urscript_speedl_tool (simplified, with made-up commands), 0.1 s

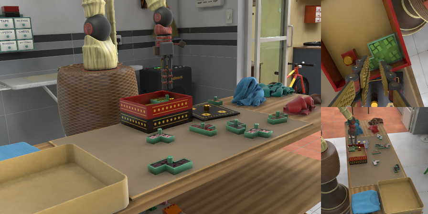R 13 239 1376, 0 100 0, -32 0 95, 20. Base. Camera 398, -1 24 97, 100 4 0

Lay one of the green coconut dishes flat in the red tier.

speedl(in_tool([0.092, -0.226, -0.006, -0.05, 0.06, 0.23]), a=5)
rq_move(202)
set_base([0.000, 0.000, 0.00])
